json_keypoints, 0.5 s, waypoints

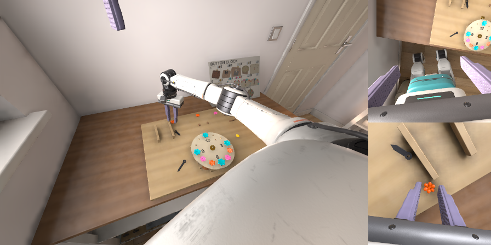R 608 -316 44, 0 0 -100, 87 49 0, 35. L 340 -30 531, 0 0 -100, 0 -100 0, 128. Base. Camera 136 -49 542, 57 -43 -70, -60 -80 0
{"right": {"points": [607.7, -316.0, 163.7, 583.8, -329.1, 43.6, 631.5, -302.2, 43.7]}, "left": {"points": [340.3, -29.5, 650.7, 340.4, -103.6, 530.8, 340.3, 44.4, 530.7]}, "base": [0.0, 0.0, 0.000]}

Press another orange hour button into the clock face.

{"right": {"points": [607.7, -315.9, 154.4, 584.0, -329.1, 34.4, 631.7, -302.2, 34.5]}, "left": {"points": [340.2, -29.5, 650.8, 340.3, -103.5, 530.8, 340.2, 44.5, 530.7]}, "base": [-0.2, 0.0, 0.000]}
